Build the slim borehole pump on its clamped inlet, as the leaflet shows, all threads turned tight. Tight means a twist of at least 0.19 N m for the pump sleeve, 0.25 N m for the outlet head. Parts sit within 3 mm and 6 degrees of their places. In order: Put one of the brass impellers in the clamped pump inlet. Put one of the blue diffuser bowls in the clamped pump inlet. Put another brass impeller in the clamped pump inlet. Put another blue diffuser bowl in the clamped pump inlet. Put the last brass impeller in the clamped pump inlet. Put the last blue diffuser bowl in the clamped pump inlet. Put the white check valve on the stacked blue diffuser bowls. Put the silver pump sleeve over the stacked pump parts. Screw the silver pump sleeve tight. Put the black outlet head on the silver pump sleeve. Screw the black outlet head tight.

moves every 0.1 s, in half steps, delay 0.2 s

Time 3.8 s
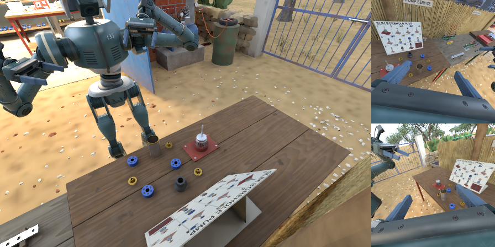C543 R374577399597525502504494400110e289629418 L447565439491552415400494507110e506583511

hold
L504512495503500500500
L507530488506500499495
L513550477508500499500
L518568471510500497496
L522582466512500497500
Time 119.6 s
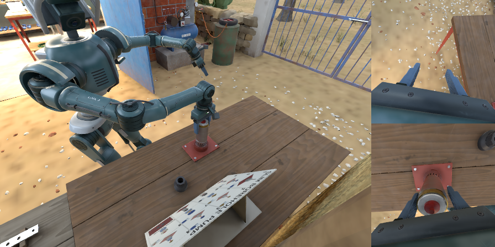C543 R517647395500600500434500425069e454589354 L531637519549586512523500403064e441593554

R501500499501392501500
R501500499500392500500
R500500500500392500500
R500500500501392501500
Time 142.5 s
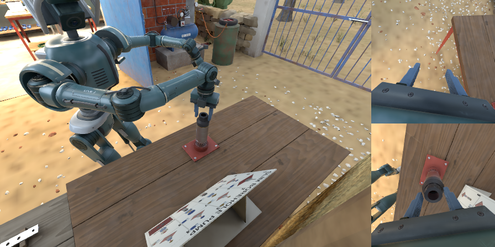C543 R517628395500600499595500469052e455578354 L531637519549586512523500403064e441593554

R501500501500392500500
R501500501500392500500
R501500501501392501500
R501500501501392501500
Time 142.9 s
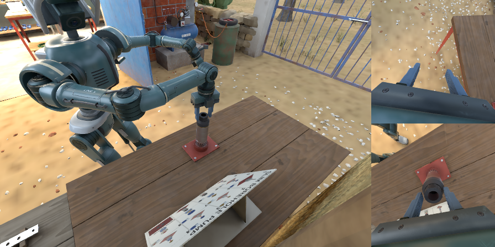C543 R518628395500600499589500545052e455578354 L531637519549586512523500403064e441593554

R501500501500392500500
R500500503500392500500
R500500503499396501500
R499500501500414503500
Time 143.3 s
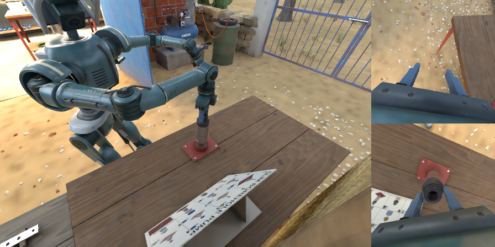C543 R518628395500600500531500595052e455578354 L531637519549586512523500403064e441593554

R500500500501438501500
R500500500500466500500
hold
hold
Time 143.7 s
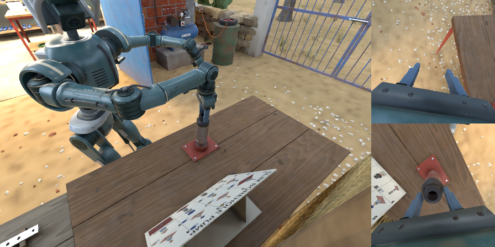C543 R518628396500600500475500597052e455577355 L531637519549586512523500403064e441593554

hold
R500500500500522500482
R501500499500548500500
R501500499500576500500
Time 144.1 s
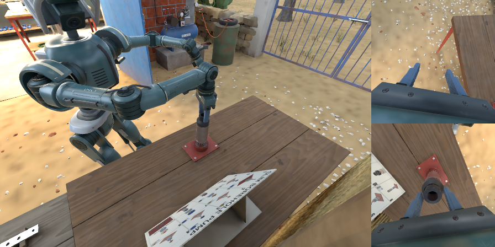C543 R518628396500600499475501597052e455577355 L531637519549586512523500403064e441593554

R500500500501596499500
R499500499500606497500
R499500499499606499492
R499500499500608500500
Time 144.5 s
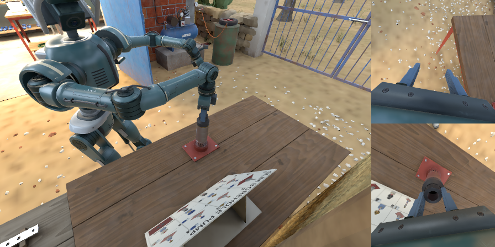C543 R518628395500600500533500594040e455577355 L531637519549586512523500403064e441593554

R499500499500608500500
R499500499500608500500
R497500500499608499500
R497500500499608499500
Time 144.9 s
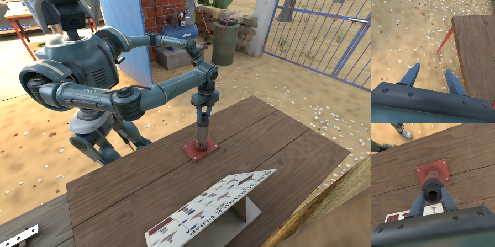C543 R518628395500600500590500544039e455578354 L531637519549586512523500403064e441593554

R497500500499608499500
R497500500499608499500
R497500500499608499500
R497500500499608499500
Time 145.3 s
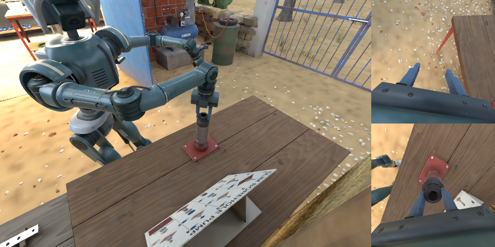C543 R518628395500600500594500467039e455578354 L531637519549586512523500403064e441593554

R497500500499608499500
R496500501499608499500
R496500501499608499500e500508497
R496500501499608499500
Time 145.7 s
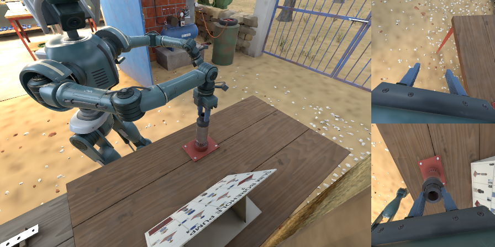C543 R518628395500600500543500410039e455578354 L531637519549586512523500403064e441593554

R497500503497608500500
R497500503499608501500
R497500503499608501500
R497500503499608501500
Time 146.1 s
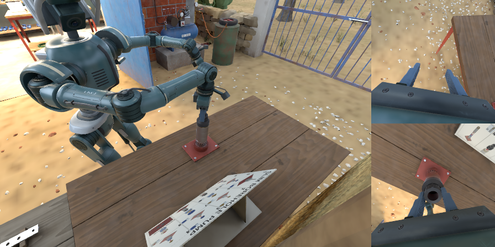C543 R518628395500600500466500406039e455579354 L531637519549586512523500403064e441593554

R497500503499608499500
R499500501497606500500
R499500501500608500500
R499500501500608500500
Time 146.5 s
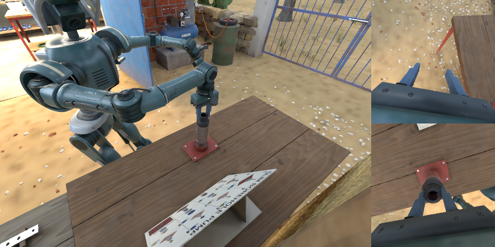C543 R518628396501600499409500458039e455580354 L531637519549586512523500403064e441593554

R499500501500604500500
R499500501500586500500
R499500501500558500513
R499500501500512500500
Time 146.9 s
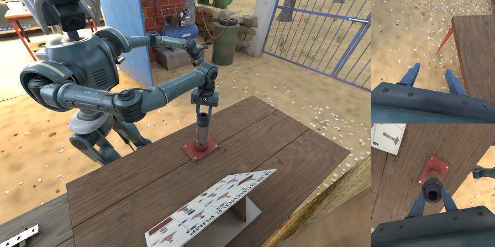C543 R518628396500600500405500532039e455580355 L531637519549586512523500403064e441593554

R499500501500468500500
R500500500500428500500
R500500500500404500500
R497500500500394500500
